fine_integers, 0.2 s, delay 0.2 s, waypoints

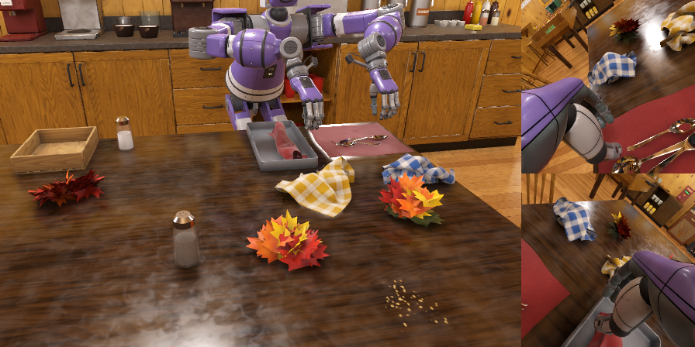R 642 -124 858, 1 0 -100, 100 5 1, 30, tips 15 24 125, 21 70 125, 4 70 126, -13 70 122. L 641 124 857, 1 0 -100, -100 5 -1, 31, tips 15 -24 124, 21 -70 125, 4 -70 125, -13 -71 122. Base. Camera 1665 -704 1258, -83 34 -44, 38 93 0
64161,-12435,85753,21575,22760,84,3050,1523,2412,12455,2111,6971,12543,396,6952,12568,-1255,7039,12175,64129,12398,85702,-21600,22765,-57,3091,1488,-2402,12420,2075,-6970,12525,425,-7014,12521,-1269,-7052,12160,0,0,0

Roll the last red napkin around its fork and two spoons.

64148,-12458,85750,21580,22758,86,3082,1534,2378,12461,2109,7009,12591,396,6944,12572,-1259,7108,12173,64048,12304,85710,-21641,22660,-94,3124,1474,-2373,12424,2075,-7006,12566,421,-7070,12543,-1271,-7091,12157,698,3140,-351
